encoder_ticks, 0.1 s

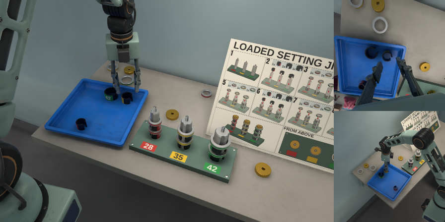R joints 10 34 4 100 -4 46 -26, 530 -63 80, 0 -1 -100, 37 -93 0, 49. Torso joints 347. Base. Camera -133 -333 653, 70 14 -70, 22 -98 2
2162,2437,2093,3189,2008,2569,1750,49,347,0,0,2048

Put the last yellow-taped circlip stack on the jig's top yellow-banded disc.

2151,2457,2093,3178,2006,2553,1760,49,347,0,0,2048
